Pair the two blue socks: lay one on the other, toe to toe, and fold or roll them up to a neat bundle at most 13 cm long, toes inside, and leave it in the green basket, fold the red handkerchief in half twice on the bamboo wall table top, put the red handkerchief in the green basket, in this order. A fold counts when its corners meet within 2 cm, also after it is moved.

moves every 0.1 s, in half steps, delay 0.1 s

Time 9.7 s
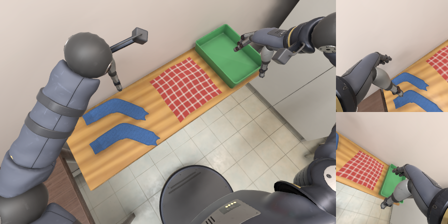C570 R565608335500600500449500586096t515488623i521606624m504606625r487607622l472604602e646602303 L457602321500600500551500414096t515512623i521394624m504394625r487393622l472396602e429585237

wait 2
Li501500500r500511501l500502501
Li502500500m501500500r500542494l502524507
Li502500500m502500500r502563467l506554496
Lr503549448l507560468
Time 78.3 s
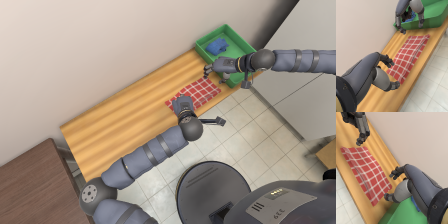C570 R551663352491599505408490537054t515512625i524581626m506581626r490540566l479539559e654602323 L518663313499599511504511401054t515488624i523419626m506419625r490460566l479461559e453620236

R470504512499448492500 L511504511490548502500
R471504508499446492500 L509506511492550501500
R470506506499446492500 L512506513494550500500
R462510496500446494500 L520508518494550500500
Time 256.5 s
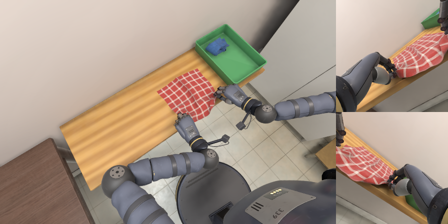C570 R559677336467586538443450565000t516547621i524558625m505546621r490543556l478542551e667628309 L515677307473583549540556427000t516457622i524445625m506448623r490457556l478458551e463630244

R500490500t500492501i500504499m501514503r500498504l500499503 Lt500507501i500493500m500489502r501503503l501502503
R500496500t499475504i500514500m501523504r500498508l500499505 Lt499521502i500485500m500481502r500502508l501503506
Rt499472504i500516501m501519503r500499505l501498507 Lt499524502i500482500m500480502r500501505l500502506
R502498499499500498500m500515502e500492504 L499496498499500498500r500500503
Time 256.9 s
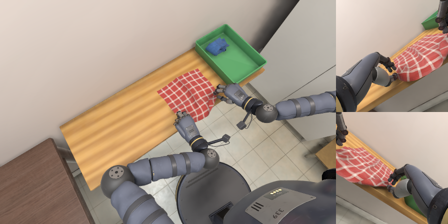C570 R559675336467586538443450565018t515532624i524566625m506564625r490541562l478541555e668628309 L515676307473583549540556427020t515469624i524435625m506434625r490460562l479461556e463629244

R512486493t500492500i500505500m500508500r500500502l501499503e509482501 L501484487494500496500i500494500r500500502l500500503
R520472492497500497500m500505500 L500472478489500494500t500502500r500500502
R514462503491500493500r500500502 L495462487483500490500r500500502
R499454520486500486500r500500502 L485454506476500488500r500500502
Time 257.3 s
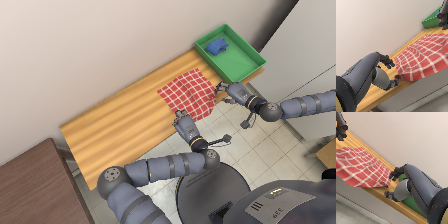C570 R562672335469588536442453567041t515519625i524574625m506574625r490541564l479539559e670624309 L515671304476587544542550424040t515481624i524426625m506425625r490460564l478461559e461627243

R479456539479498480500t500501500 L472454533471502486500e468440491
R464460554473496476500 L462460550467504483500
R460464551473494476500 L465464551469504482500
R466470540480496482500 L473472541477504486500
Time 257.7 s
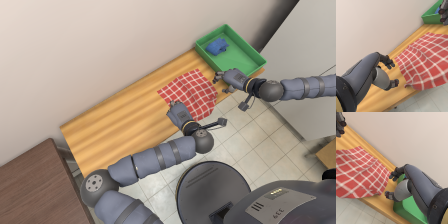C570 R557662344482596520435473571040t515519625i524574625m506574625r490541566l479539559e664616315 L509662311487596523545527415040t515481624i524426625m506425625r490460566l478461560e455616241

R482484520489498489500 L487484520488502492500
R495494504 L498494505
hold
hold
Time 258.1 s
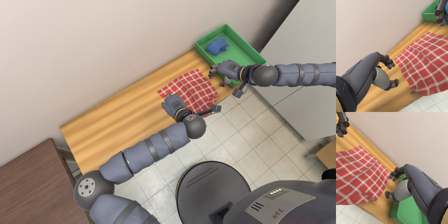C570 R554659348489599513433483572040t515519625i524574625m506574625r490541566l479539559e657613320 L507659315493599515545517412040t515481624i524426625m506425625r490460566l478461560e454612241

R486512519497504499500t500505500i500496500m500496500e480498510 L488512524497496499500t500496500i500503500m500504500
R472522537492508497500t500506500i500495500m500495500 L477522550492494497500t500495500i500504500m500505500
R463528552491510493500i500495500m500495500 L471528566489492494500i500504500m500505500e519502525
R461532557490510491500t500504500i500495500m500495500 L469532573489490494500t500496500i500504500m500505500e523502530
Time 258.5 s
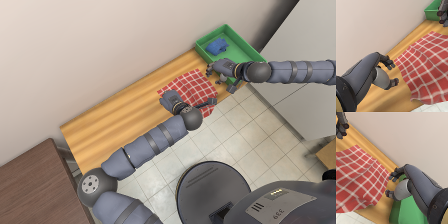C570 R550662353491599510435487575032t515524625i524570625m506570625r490541566l479539559e653613322 L504663322494599511548513413033t515477624i524429625m506429625r490460566l478461560e455613243

R459532558490510491500t500506498i500497499m500497499 L468532576491490493500t500497500i500504500e529506534
R460530555491510493500t500502500i500498500m500498500 L469530573491490493500t500498500i500501500m500502499
R463528547493510494500t500507498i500497499m500497499r500500499 L472528563491490495500t501492498i500503499m500505498r500500498l501499498
R472528537493508494500t499498501i500500501m500500501r500499500 L477528550494492496500t500498500i500501500m500501500r500501500l501500500
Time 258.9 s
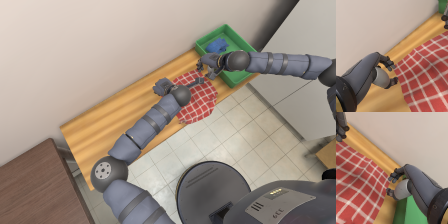C570 R542670365498600502441497580023t515529624i524567625m506567625r490541566l479539559e638615327 L497670338499600502555503416025t515474624i524433625m506434625r490460566l478461560e461614250

R484534524 L486534529497496497500t500493498i500504499m500504499r500500499l500500499
R492538512 L493538514t499503501i500500501m500498501r500500501l500500501
R493532509t500499500 L494532507
R487522512 L490524508
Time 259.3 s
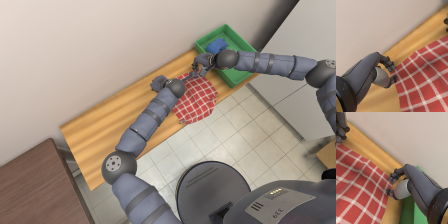C570 R538677370500600500443500582024t515527625i524567626m506567626r490540566l479539559e630618328 L494677344500600500557500418020t515470623i524435625m506436625r490460565l479461559e467617254

R482514518 L482514514
R476504525 L474504517e502492506
R473504528i500501500 L472504520i500498500
R471504529 L472504522m500499500
